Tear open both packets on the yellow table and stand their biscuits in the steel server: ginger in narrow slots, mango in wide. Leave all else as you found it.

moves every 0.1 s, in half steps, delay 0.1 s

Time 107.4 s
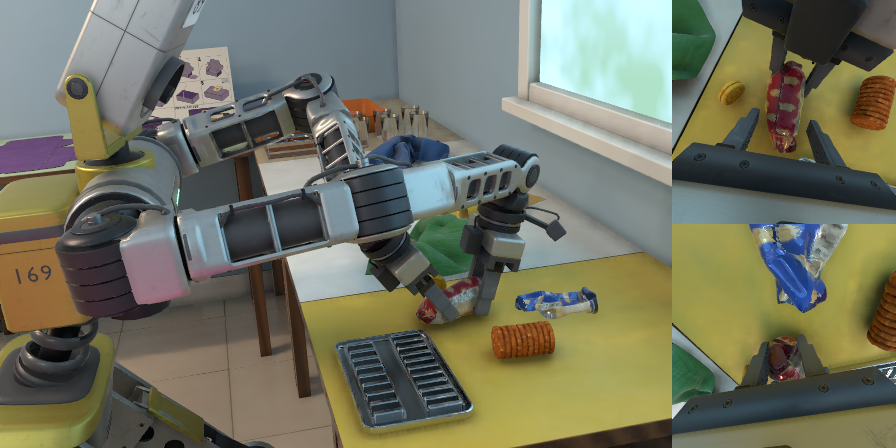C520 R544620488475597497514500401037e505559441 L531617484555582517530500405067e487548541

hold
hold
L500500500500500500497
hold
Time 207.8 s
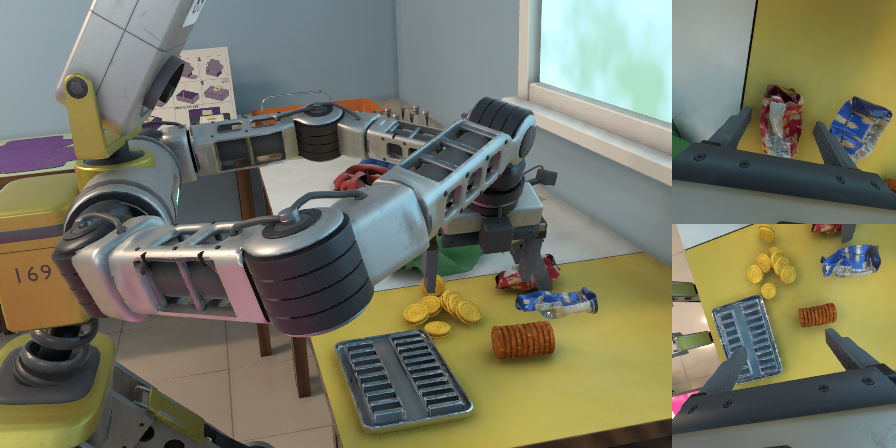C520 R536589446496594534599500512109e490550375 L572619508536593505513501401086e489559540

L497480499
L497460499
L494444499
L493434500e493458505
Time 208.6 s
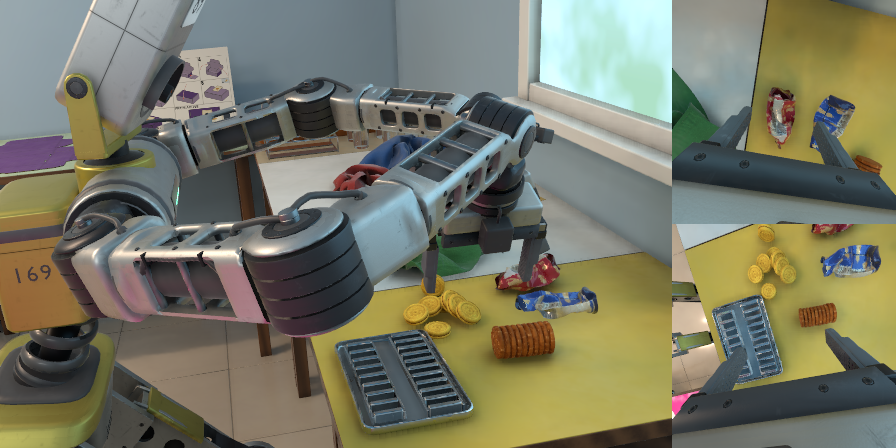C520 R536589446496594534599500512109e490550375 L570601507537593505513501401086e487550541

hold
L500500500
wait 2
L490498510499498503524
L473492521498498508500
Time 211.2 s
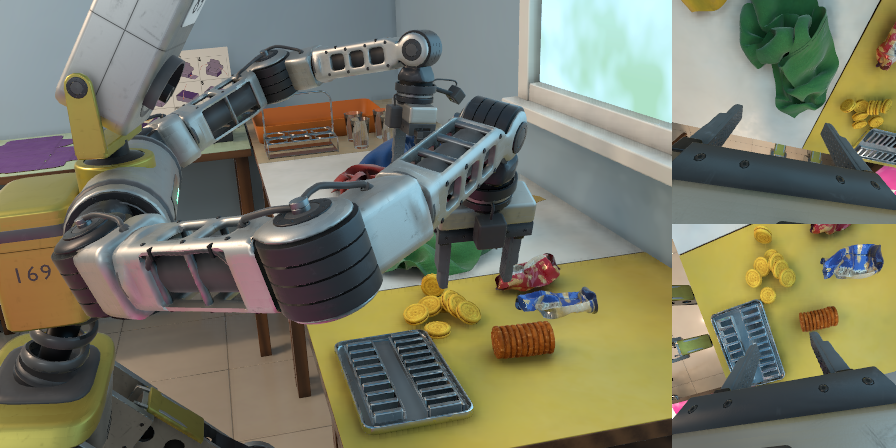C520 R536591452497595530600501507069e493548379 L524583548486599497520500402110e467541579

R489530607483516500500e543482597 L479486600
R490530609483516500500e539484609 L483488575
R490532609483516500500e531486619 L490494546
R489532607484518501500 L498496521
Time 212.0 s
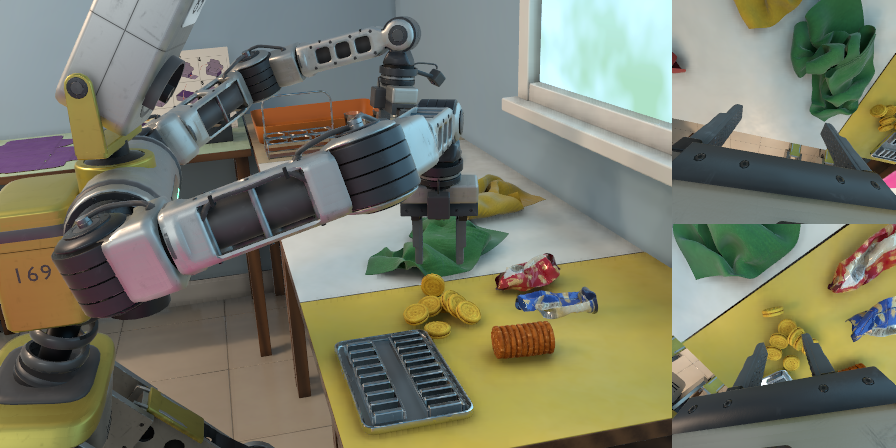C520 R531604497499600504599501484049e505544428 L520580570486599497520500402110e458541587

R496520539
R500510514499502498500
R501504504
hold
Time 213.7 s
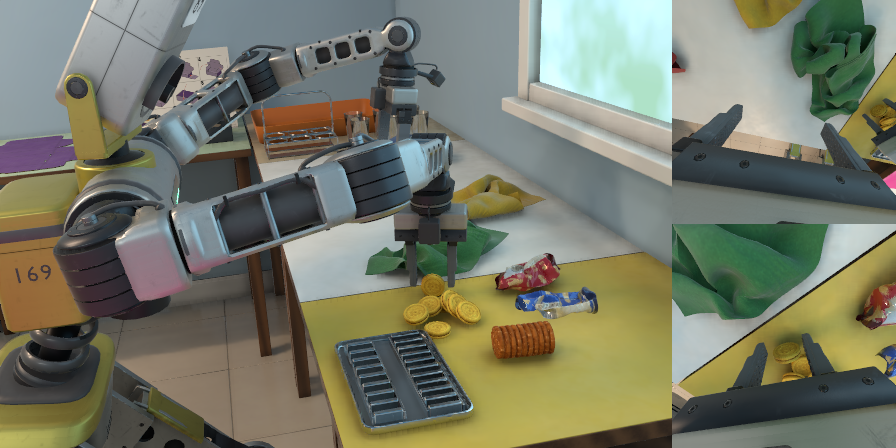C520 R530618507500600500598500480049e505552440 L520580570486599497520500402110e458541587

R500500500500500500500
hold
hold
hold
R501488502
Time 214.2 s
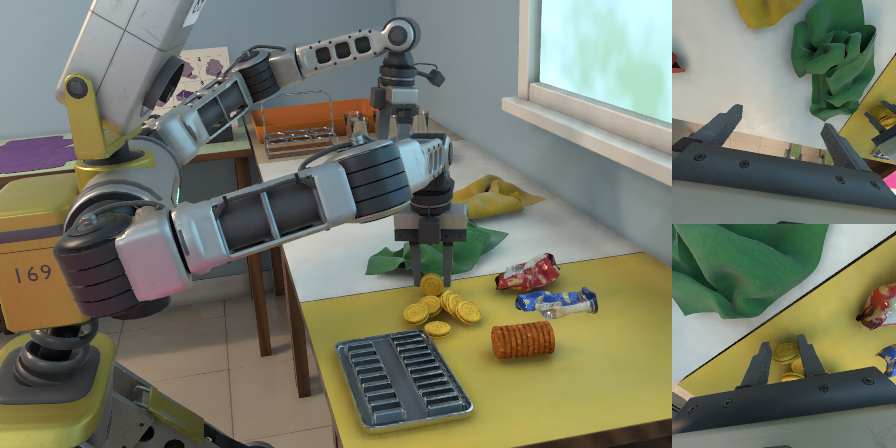C520 R530618507500600500598500481036e505552440 L520580570486599497520500402110e458541587

R500472500
R496448491500498500500
R490432475500496500500
R480440443500492500500
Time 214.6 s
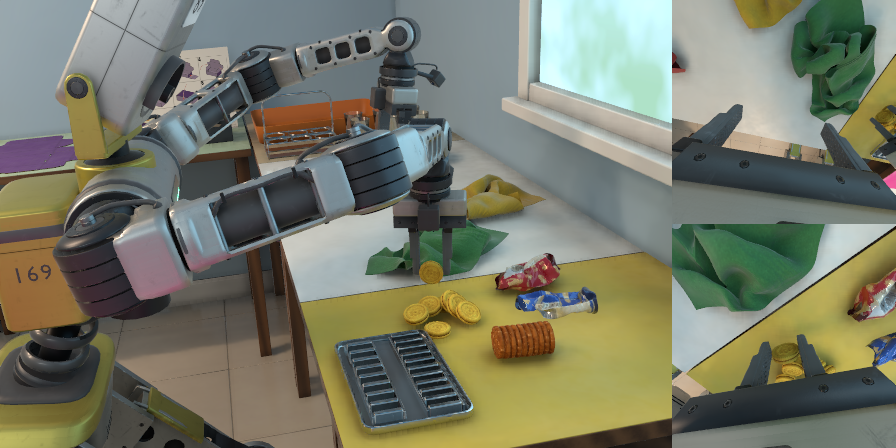C520 R530611506500600501598500482036e504549439 L520580570486599497520500402110e458541587

R471460413500488500500
R466480390500484500500e497470383
R463492382500482500500e488478377
R460500379498482501500
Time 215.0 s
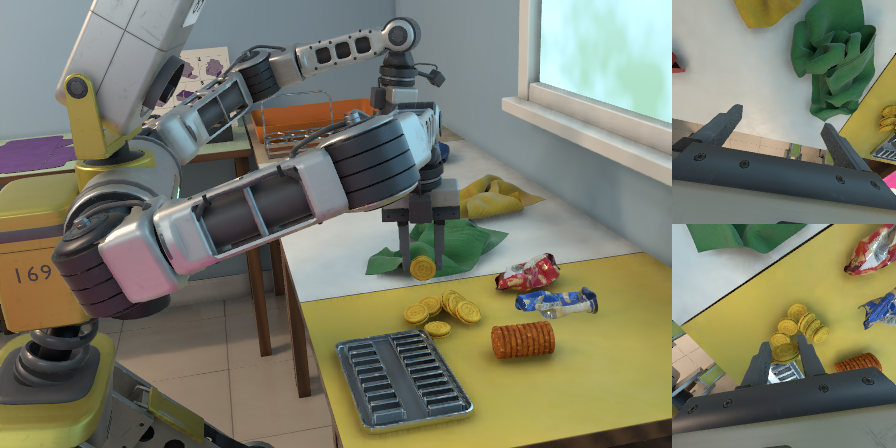C520 R523603487501600501600499491036e504541420 L520580570486599497520500402110e458541587

R460502379498482501500
R459502377498482501500
R459502377498482501500
R462502378498482501500
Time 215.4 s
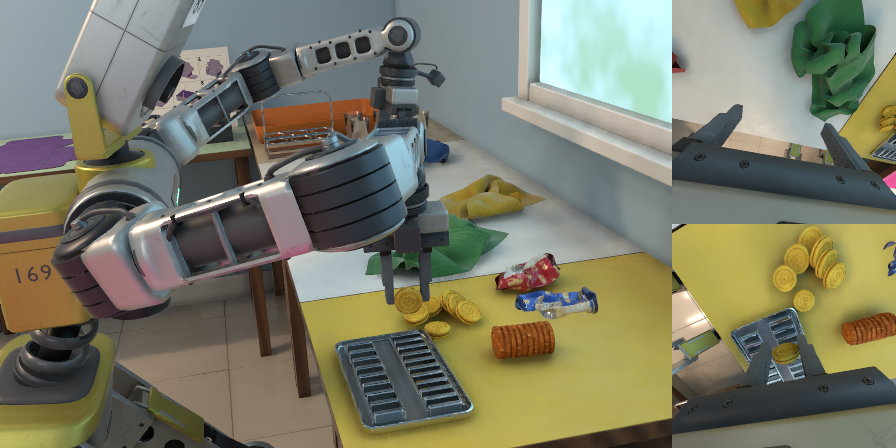C520 R515603461501600501600499504036e499541394 L520580570486599497520500402110e458541587

R461506381498482501500e431522390
R463522387498484501500e427530402
R468534401498490501500e430534420
R477538431e449530448 L500500500
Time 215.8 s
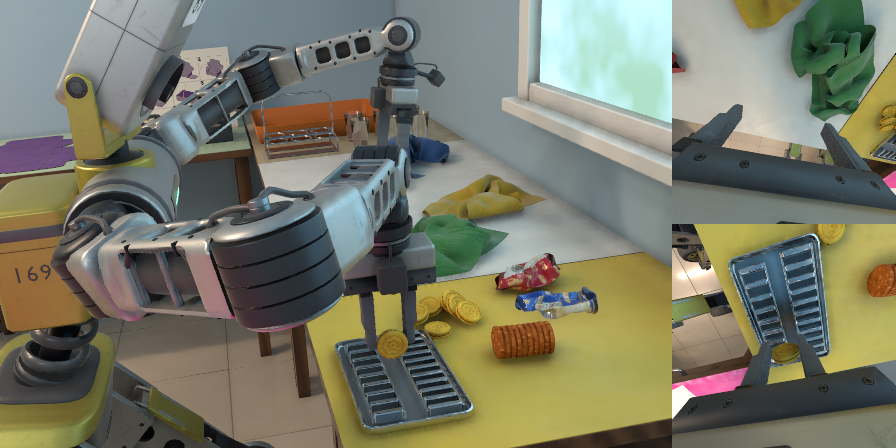C520 R507606437501600501599499516036e485546370 L520580570486599497520500402110e458541587

R487530460499498503500e471524472
R495516482
R498506494
hold
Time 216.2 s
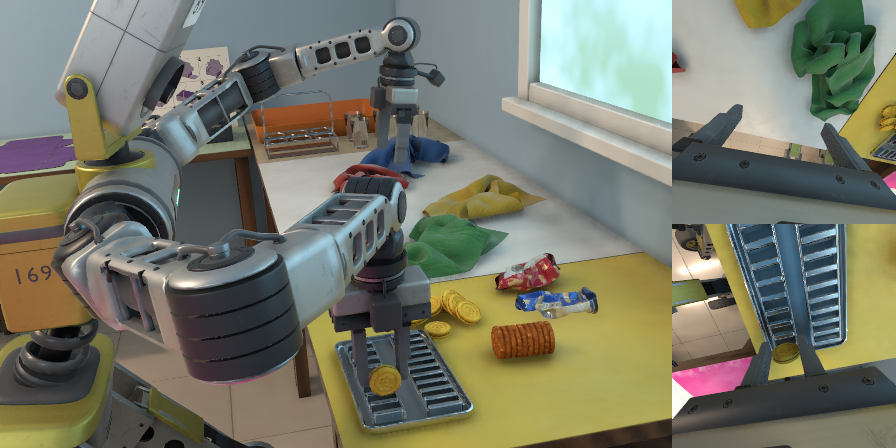C520 R505611429500600501598500518036e477551362 L520580570486599497520500402110e458541587

hold
hold
R500506500497500499500
R497512499
R497516499
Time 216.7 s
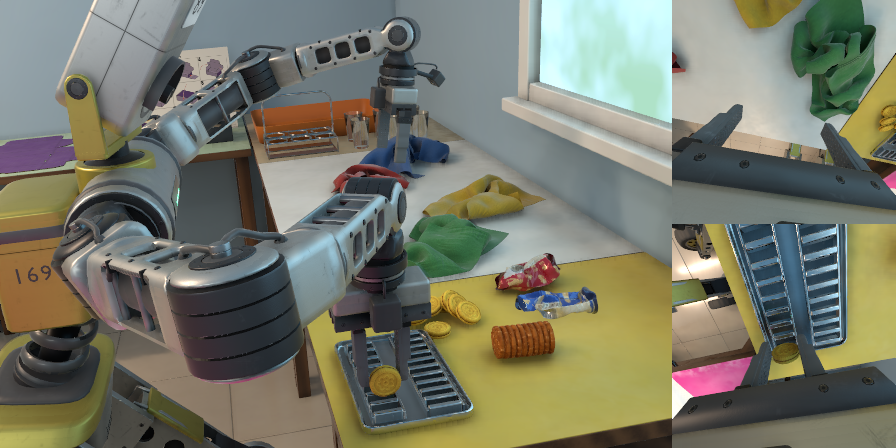C520 R505611429500600500598500517036e478551362 L520580570486599497520500402110e458541587

R500518500
R500520500
R500520500
R500516500500500500497
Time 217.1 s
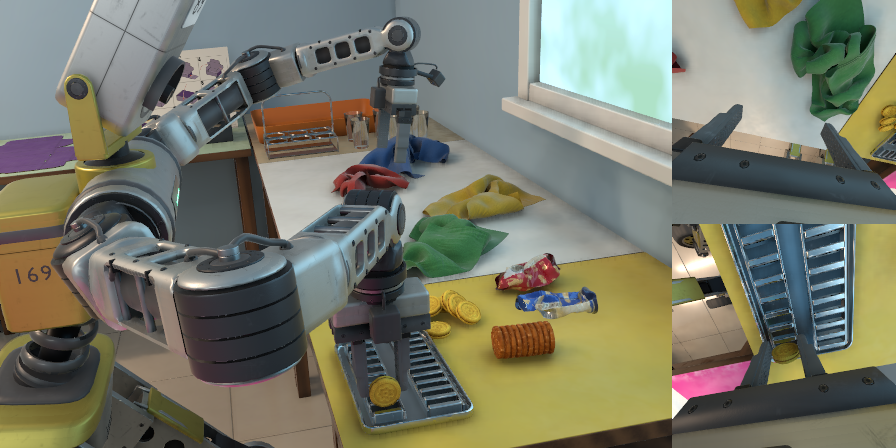C520 R505615429500600499598500517036e478552363 L520580570486599497520500402110e458541587

R500510500500500500512
R500506500
R500502500
hold
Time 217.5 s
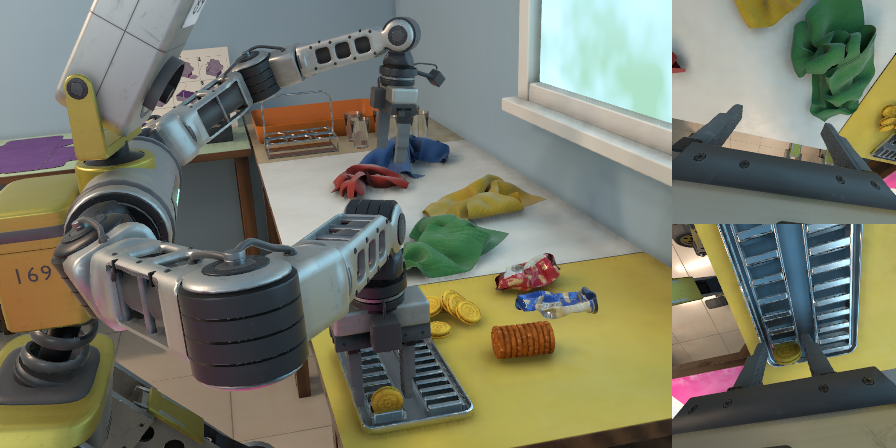C520 R505617429500600499598500518048e478553363 L520580570486599497520500402110e458541587

hold
hold
R500488500
R502474503500498500500
R511456512500486500500
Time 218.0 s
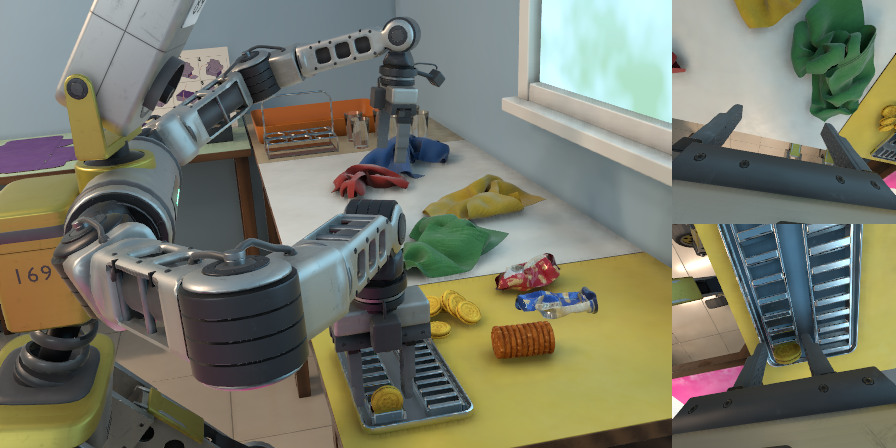C520 R505617429500600499598500518048e478553363 L520580570486599497520500402110e458541587

R525448522500470500507
R542460532500452500500
R553480539500438500500e541480542
R560496541500432500500e545488547
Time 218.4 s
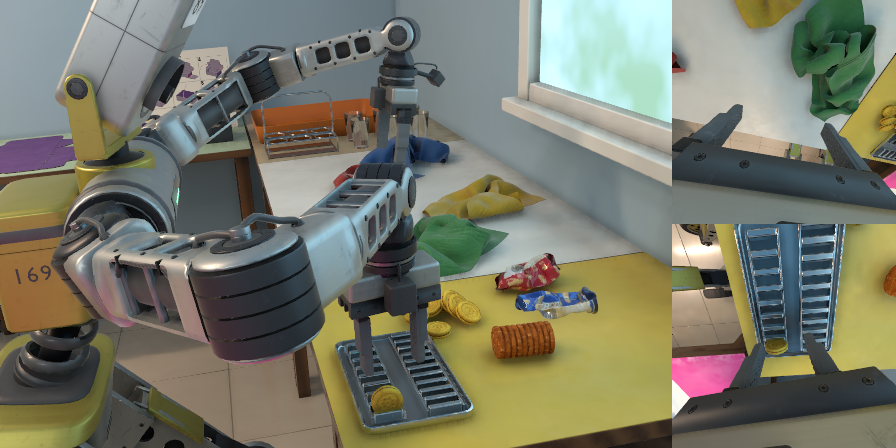C520 R510607433500600500593500537055e482549367 L520580570486599497520500402110e458541587

R563500542500430500500e544494550
R563500542500428500500e541500549
R561500543500428500500e539498553
R561500543502428499500
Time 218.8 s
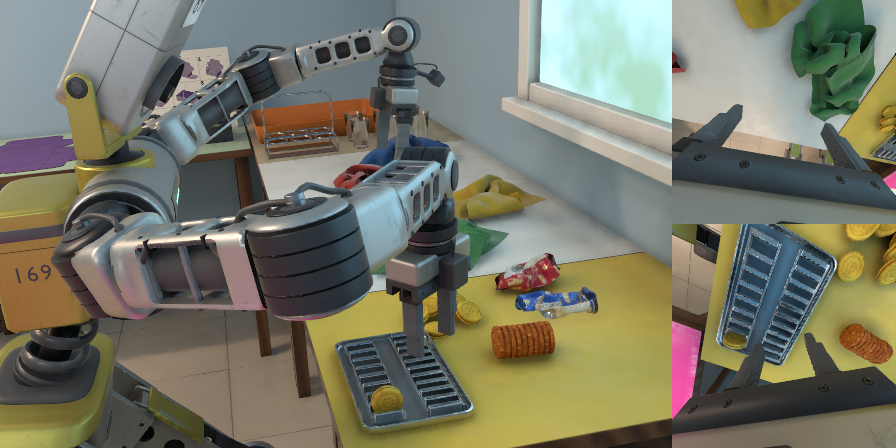C520 R523607442500600500562500578055e492547378 L520580570486599497520500402110e458541587

R561500543502430499500
R560502541499432498500
R556502539499436498500
R542504529502454499500
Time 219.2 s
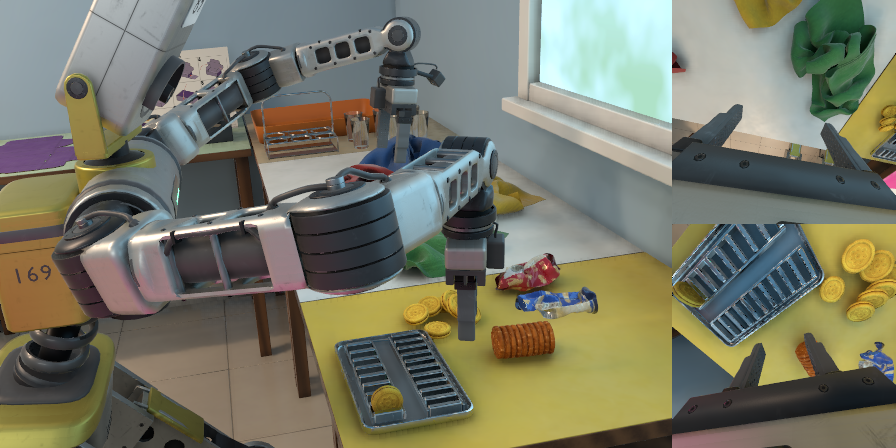C520 R536607451500600500516500599055e499548389 L520580570486599497520500402110e458541587

R526504516502472499500
R512504506
hold
hold
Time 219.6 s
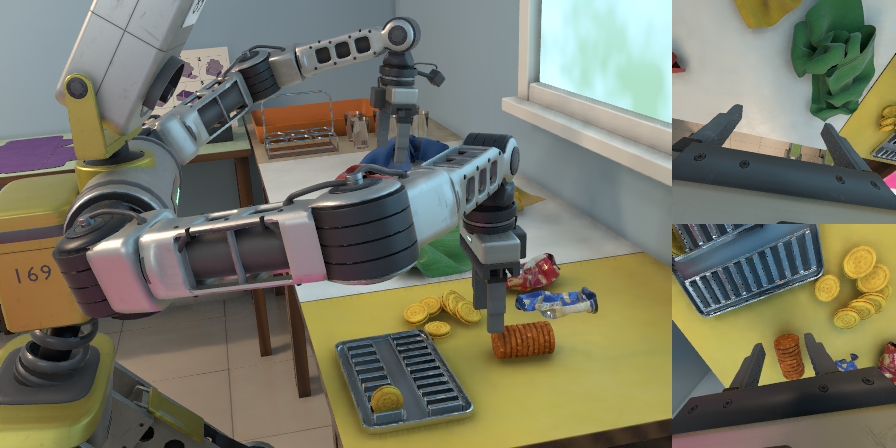C520 R542608456500600500492500600055e502550396 L520580570486599497520500402110e458541587

hold
hold
R503512501
R504524502
R504536502
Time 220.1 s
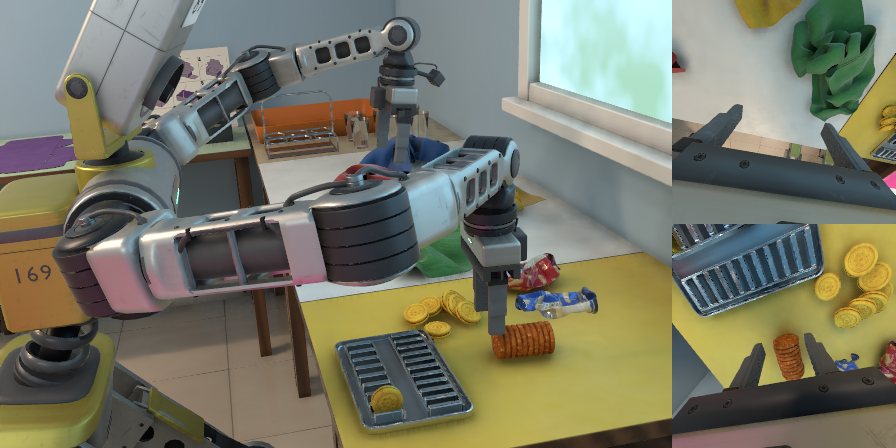C520 R542609456500600500492500600055e502550396 L520580570486599497520500402110e458541587

R503540501
R503534501
R503522501
R501510502
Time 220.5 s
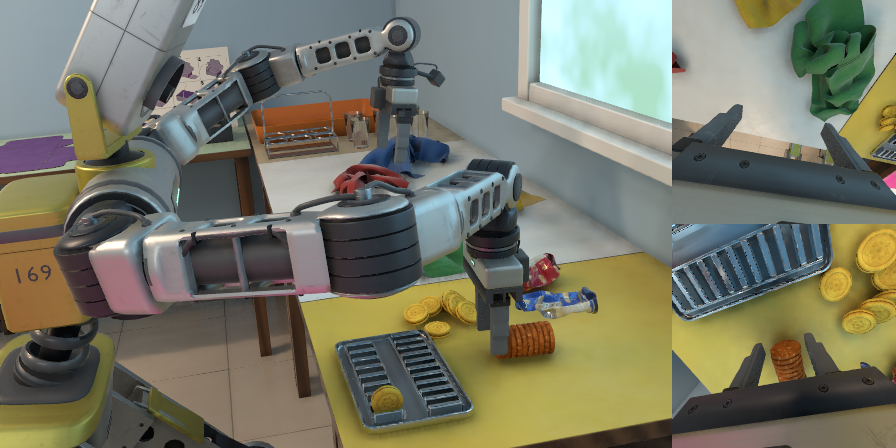C520 R543617456500600500492500600055e503554396 L520580570486599497520500402110e458541587

R500504500
hold
R499500498500500500485
hold
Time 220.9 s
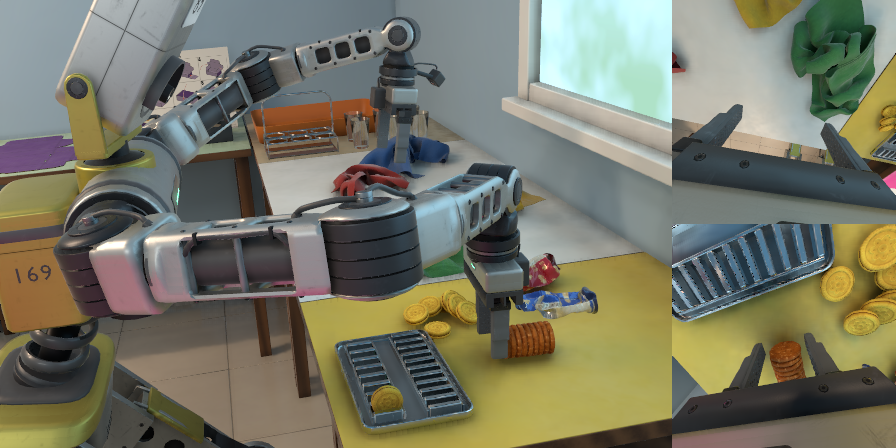C520 R543617456500600500492500600055e503555396 L520580570486599497520500402110e458541587

hold
R500500500500500500497
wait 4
R498488501
R496472501500502500500
R488450494500512500500e493470493
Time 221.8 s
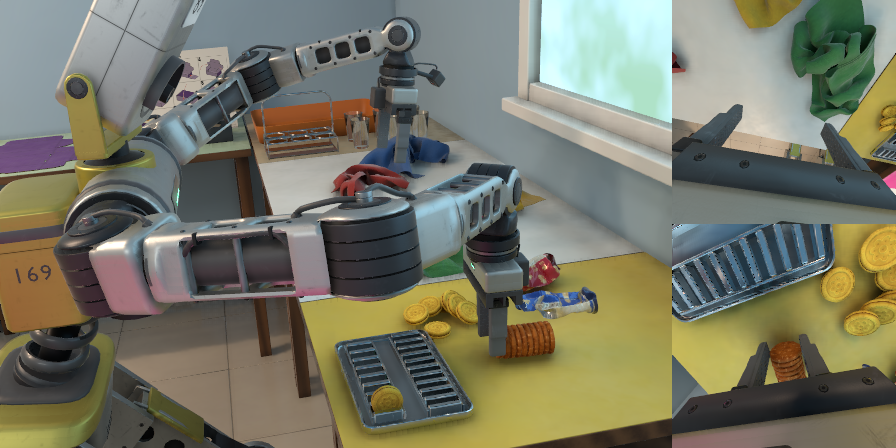C520 R543617456500600500492500600042e503554396 L520580570486599497520500402110e458541587

R483438485498526501500
R476444473498546501500
R472464466501560502500
R469482463501568502500
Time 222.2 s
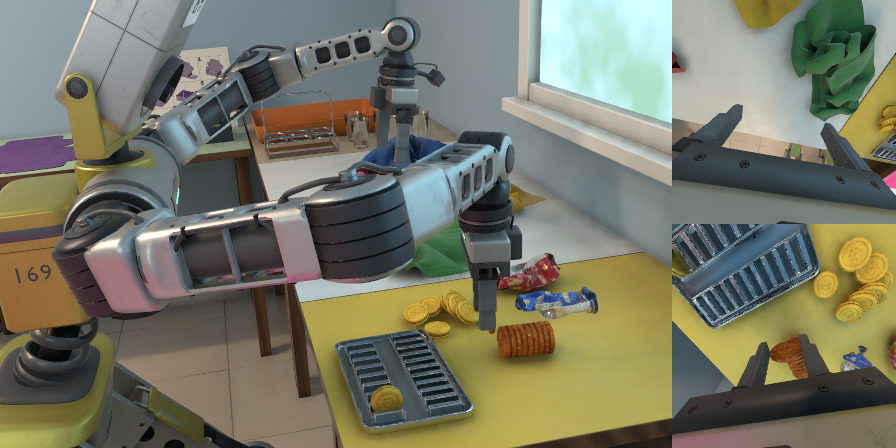C520 R540605453500600499511501599042e500548393 L520580570486599497520500402110e458541587

R469494463500572500500
R469498463498572501500e477492463
R472500463498572501500e475490464
R472500463500572500500e472492463
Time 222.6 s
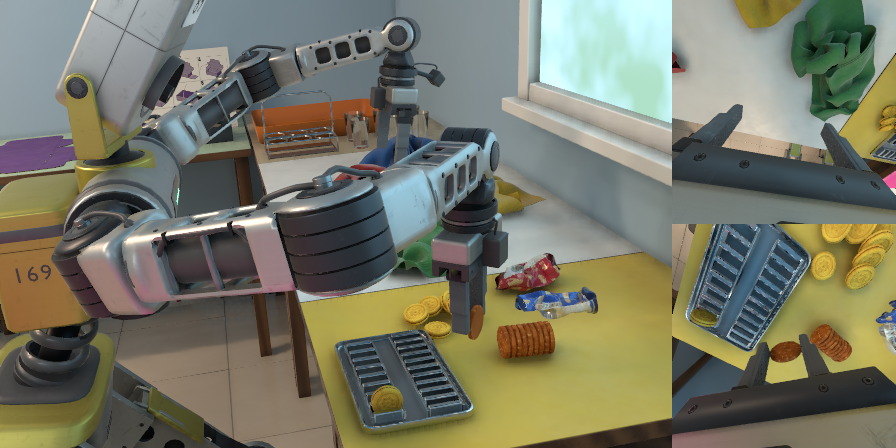C520 R533603445500600500559500581042e495546384 L520580570486599497520500402110e458541587

R469504463500570500500
R466516458500568500500
R465528456500564500500
R469532463501548502500
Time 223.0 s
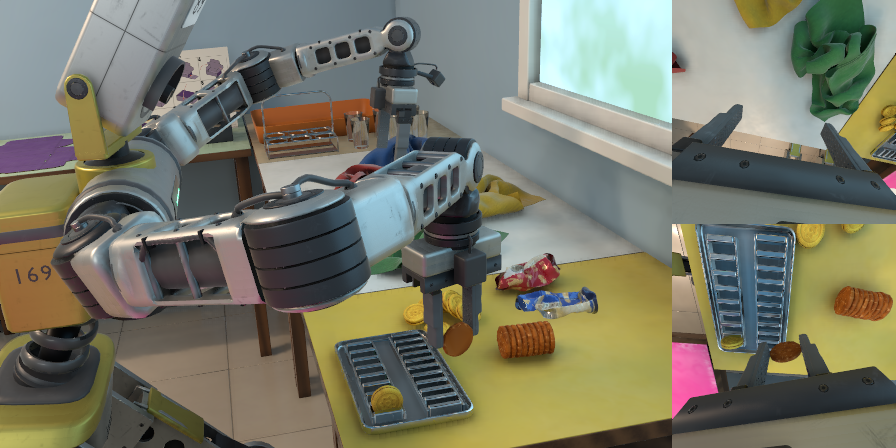C520 R527604437500600500591500541042e489546375 L520580570486599497520500402110e458541587

R479528473501528502500
R491516487500512500500
hold
hold
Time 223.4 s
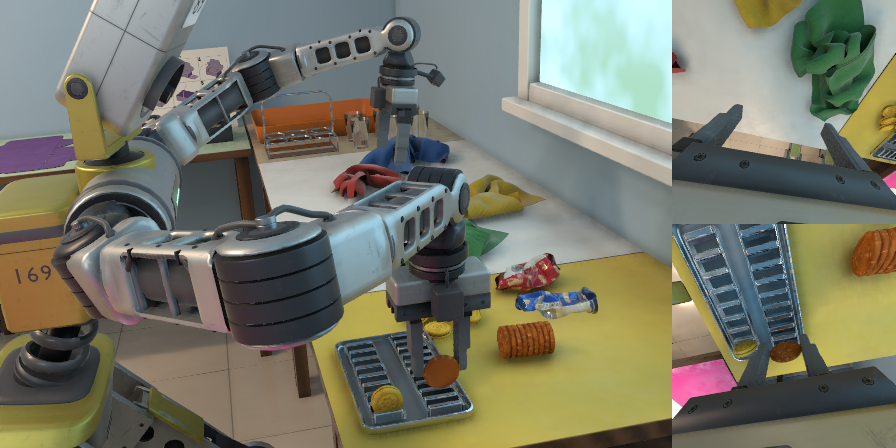C520 R522610431500600501598500518042e485549369 L520580570486599497520500402110e458541587

R500500500
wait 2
R499504496
R500508493
R498514494
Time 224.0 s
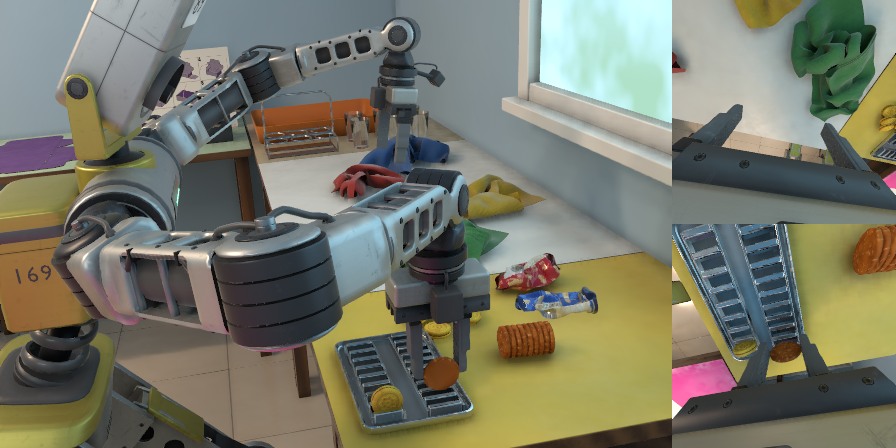C520 R522610430500600500598500518042e485549369 L520580570486599497520500402110e458541587

R499518498
R500522500
R500522500
R500518500
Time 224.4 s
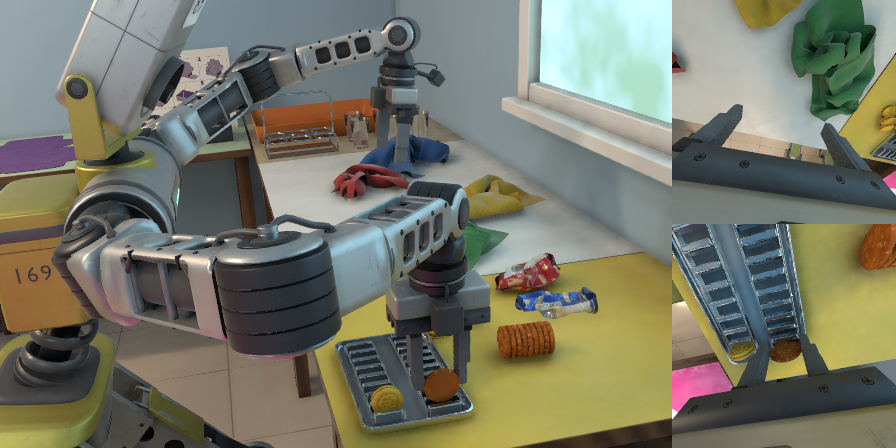C520 R522614430500600500598500518042e485551368 L520580570486599497520500402110e458541587

R501512502502500499512
hold
hold
hold
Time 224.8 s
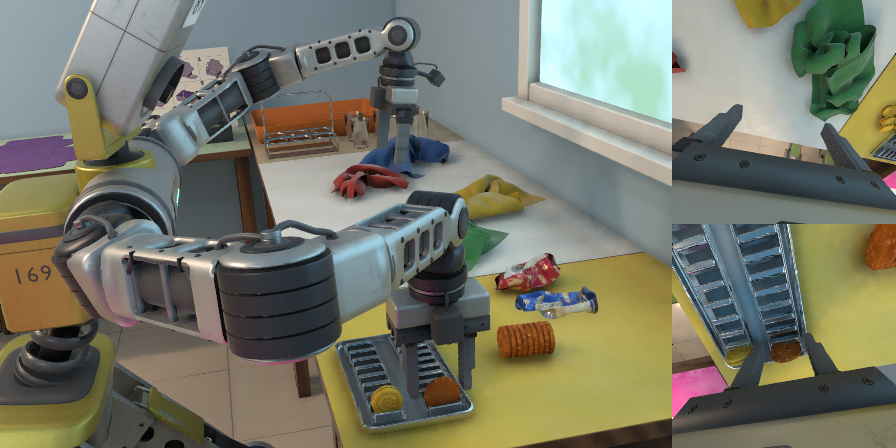C520 R522616430500600501598500518054e485552368 L520580570486599497520500402110e458541587

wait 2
R500488500
R501474504500498500500
R508458512500486500500
R514452520498470501500e514474520
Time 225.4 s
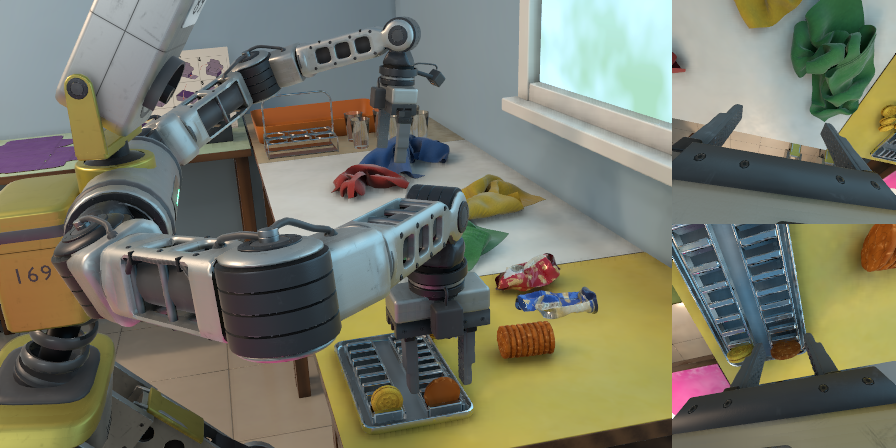C520 R522614430500600501598499518054e484551368 L520580570486599497520500402110e458541587

R525464529500452500500e524478532
R531484537500438500500e532488539
R536498541500432500500e535496544
R537500543500430500500
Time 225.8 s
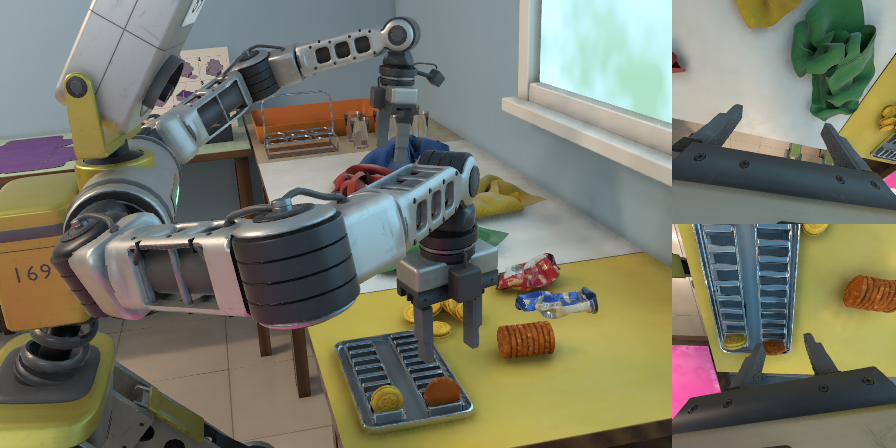C520 R527606436500600501587500549054e489547374 L520580570486599497520500402110e458541587

R537500540500430500500
R537500540499430498500
R537500540499428498500
R536502541500428500500
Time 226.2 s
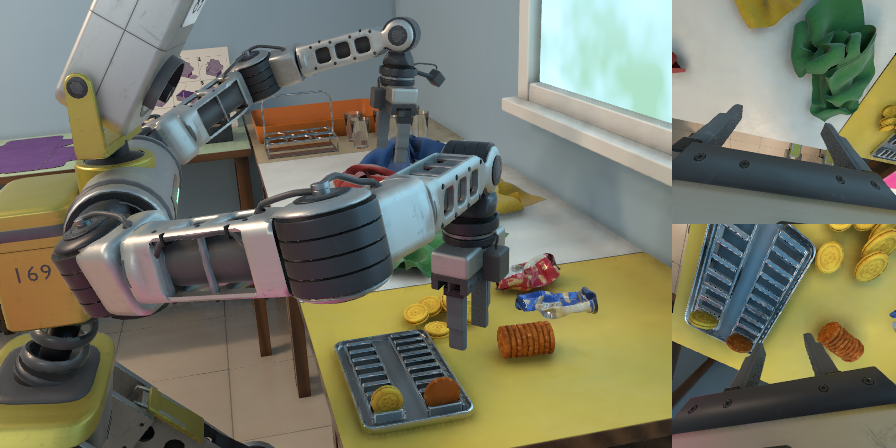C520 R534606445500600500552500585054e496548384 L520580570486599497520500402110e458541587

R536502541500432500500
R533504538502438499500e521502544
R527504528501456497500
R517506517499474498500
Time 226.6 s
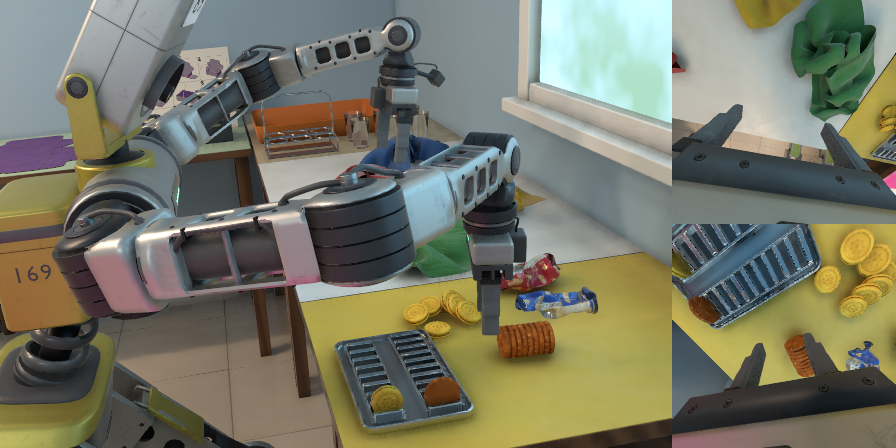C520 R542607453500600500505500600054e501549394 L520580570486599497520500402110e458541587

R507504510500488500500
R502502503
hold
hold
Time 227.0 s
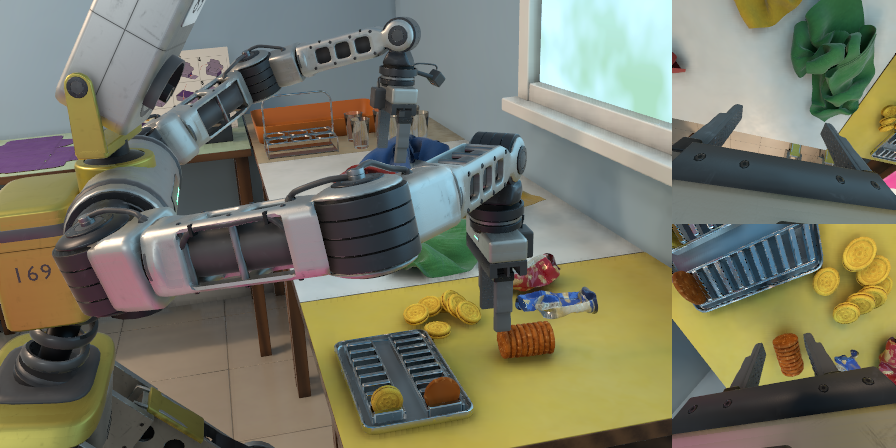C520 R544608456500600500492500600054e503549397 L520580570486599497520500402110e458541587

hold
R500512500
R502526499500502500500
R502538499
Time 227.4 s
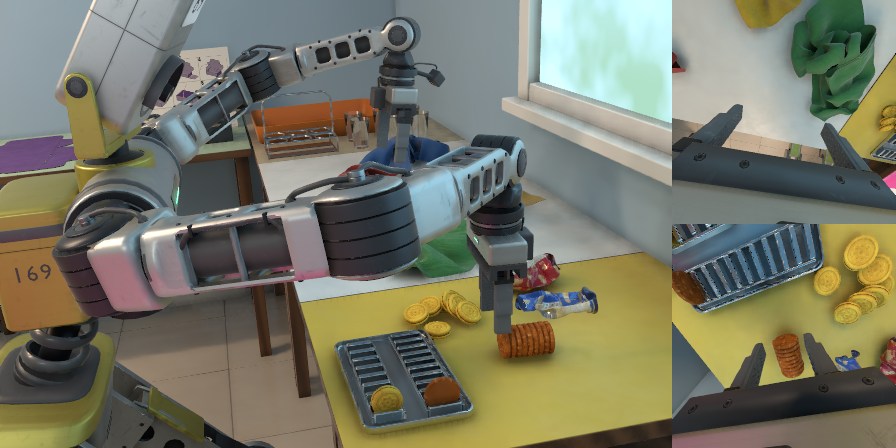C520 R544609456500600500493500600054e503550397 L520580570486599497520500402110e458541587

R502540499
R501532502
R503522501
hold
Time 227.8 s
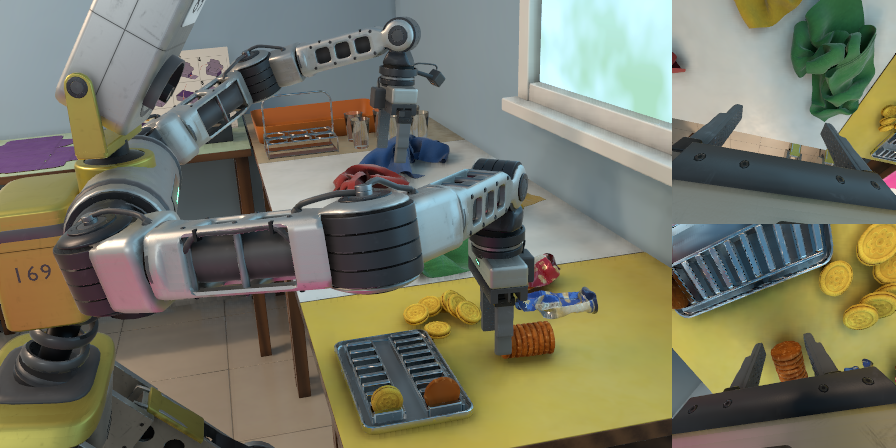C520 R545617456500600500493500600054e503553397 L520580570486599497520500402110e458541587

R500504500
hold
R500500500500500500486
hold
hold
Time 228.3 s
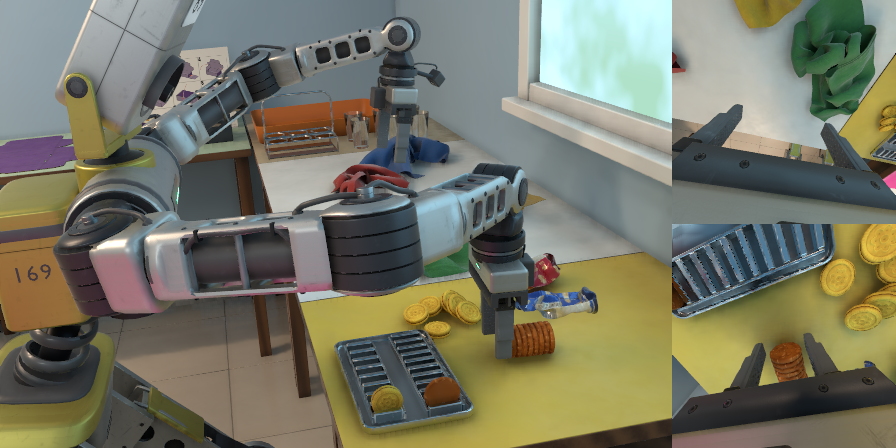C520 R545618456500600500493500600042e503554397 L520580570486599497520500402110e458541587

hold
R500500500500500500497
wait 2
R497486499
R496472498500502500500
R488452494500512500500
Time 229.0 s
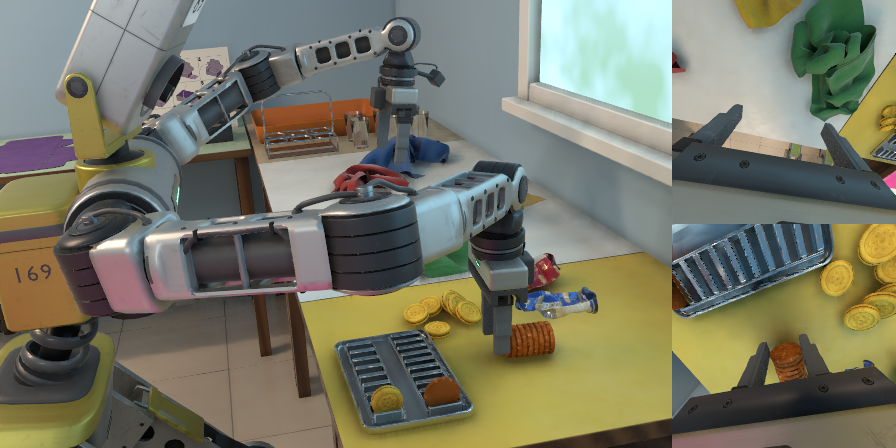C520 R544616456500600500493500600042e503554397 L520580570486599497520500402110e458541587

R482440488500524500500
R474444479500544500500
R468462471500560500500e478472464
R467480469500568500500
